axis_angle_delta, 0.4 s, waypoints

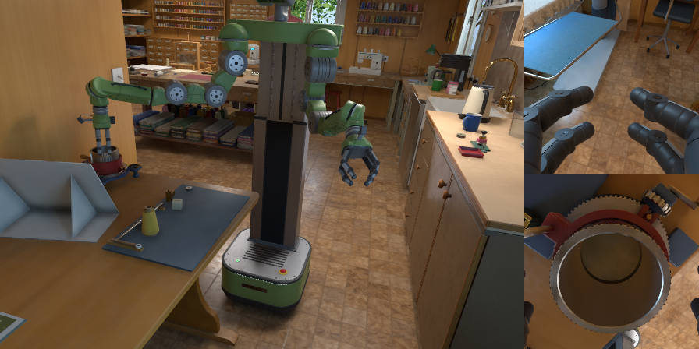R 447 -643 159, 3 -2 -100, -75 -66 -1, 126, tips 18 -82 142, 18 82 142, -18 82 142, -18 -82 142. L 608 437 277, 78 25 -57, 30 -95 0, 32, tips 18 24 147, 18 -24 147, -18 -24 146, -18 24 147. Base. Camera 1640 449 706, -88 -27 -40, -32 95 5

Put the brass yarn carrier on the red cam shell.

right position: 0.0 0.1 1.3; rotation: 0.89 0.45 0.02 0.3; gripper: 12.6; thumb: 0.0 -0.1 -0.1; index: 0.0 0.0 -0.1; middle: 0.0 0.0 0.0; ring: 0.0 0.0 -0.1
left position: 0.0 0.0 0.0; rotation: -0.99 0.02 -0.14 0.1; gripper: 3.2; index: 0.0 -0.1 -0.1; middle: 0.0 -0.1 0.0; ring: 0.0 0.0 0.0
base: 0.0 0.0 0.0
